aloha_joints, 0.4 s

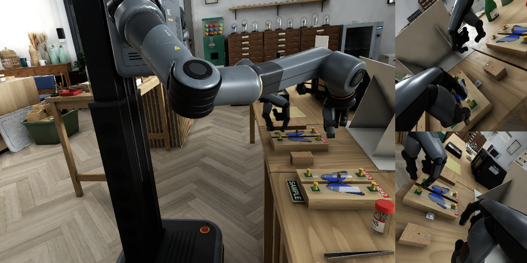R joints 33 47 -37 97 77 -63 -35, 580 -149 95, 1 0 -100, 34 94 0, 16, tips 17 24 108, 26 69 109, 6 43 74, -13 40 66. L joints 5 13 -52 113 -16 -77 49, 454 -21 75, 5 -5 -100, -99 15 -6, 8, tips 17 -29 123, 25 -63 125, 6 -44 74, -13 -40 66. Torso joints 663. Base. Camera 323 -887 395, -16 92 -35, 99 13 -8
[0.091, 0.230, -0.915, 1.975, -0.283, -1.336, 0.856, 0.08, 0.017, -0.029, 0.123, 0.025, -0.063, 0.125, 0.006, -0.044, 0.074, -0.013, -0.040, 0.066, 0.571, 0.819, -0.652, 1.686, 1.341, -1.098, -0.618, 0.17, 0.017, 0.024, 0.108, 0.026, 0.069, 0.109, 0.006, 0.043, 0.074, -0.013, 0.040, 0.066, 0.663, 0.000, 0.000, 0.000]

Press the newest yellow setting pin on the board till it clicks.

[0.069, 0.241, -0.926, 1.990, -0.297, -1.332, 0.862, 0.08, 0.017, -0.029, 0.123, 0.025, -0.063, 0.125, 0.006, -0.044, 0.074, -0.013, -0.040, 0.066, 0.571, 0.819, -0.652, 1.687, 1.340, -1.098, -0.617, 0.17, 0.017, 0.024, 0.108, 0.026, 0.069, 0.109, 0.006, 0.043, 0.074, -0.013, 0.040, 0.066, 0.663, 0.000, 0.000, 0.000]
